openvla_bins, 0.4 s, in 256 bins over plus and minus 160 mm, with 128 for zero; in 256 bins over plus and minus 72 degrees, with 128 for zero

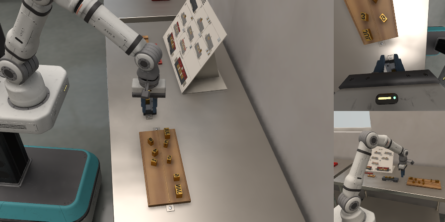R -62 -8 1258, -2 71 70, -100 -2 -2, 26. Base. Camera 955, 3 -72 -70

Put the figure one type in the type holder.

137 176 76 127 137 137 60 128 128 128
